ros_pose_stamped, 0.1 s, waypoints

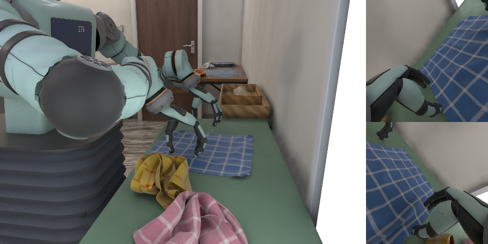R 396 -67 46, -1 1 -100, 100 10 -1, 47, tips 13 10 104, 18 69 106, 4 69 105. L 428 163 45, -1 0 -100, -99 17 1, 47, tips 13 -10 105, 18 -69 105, 4 -69 105. Base. Camera 489 -668 297, -15 95 -29, 99 15 -1
right_pose: {position: {x: 0.3964, y: -0.0668, z: 0.0457}, orientation: {x: -0.672, y: -0.741, z: 0.001, w: 0.005}}
right_gripper: {position: 0.0467}
right_thumb: {thumb_x: 0.0126, thumb_y: 0.0097, thumb_z: 0.1045}
right_index: {index_x: 0.0175, index_y: 0.0690, index_z: 0.1055}
right_middle: {middle_x: 0.0037, middle_y: 0.0690, middle_z: 0.1055}
left_pose: {position: {x: 0.4280, y: 0.1628, z: 0.0453}, orientation: {x: 0.644, y: -0.765, z: -0.003, w: 0.002}}
left_gripper: {position: 0.0470}
left_thumb: {thumb_x: 0.0126, thumb_y: -0.0096, thumb_z: 0.1047}
left_index: {index_x: 0.0179, index_y: -0.0693, index_z: 0.1053}
left_middle: {middle_x: 0.0035, middle_y: -0.0692, middle_z: 0.1053}
base: {forward: 0.0000, left: 0.0000, turn_left: 0.000}

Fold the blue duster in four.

right_pose: {position: {x: 0.4031, y: -0.0698, z: 0.0361}, orientation: {x: -0.716, y: -0.698, z: -0.001, w: 0.003}}
right_gripper: {position: 0.0464}
right_thumb: {thumb_x: 0.0126, thumb_y: 0.0093, thumb_z: 0.1045}
right_index: {index_x: 0.0175, index_y: 0.0694, index_z: 0.1055}
right_middle: {middle_x: 0.0037, middle_y: 0.0695, middle_z: 0.1054}
left_pose: {position: {x: 0.4342, y: 0.1570, z: 0.0363}, orientation: {x: 0.645, y: -0.764, z: -0.002, w: 0.002}}
left_gripper: {position: 0.0445}
left_thumb: {thumb_x: 0.0126, thumb_y: -0.0103, thumb_z: 0.1047}
left_index: {index_x: 0.0179, index_y: -0.0684, index_z: 0.1053}
left_middle: {middle_x: 0.0035, middle_y: -0.0682, middle_z: 0.1053}
base: {forward: 0.0000, left: -0.0001, turn_left: 0.000}
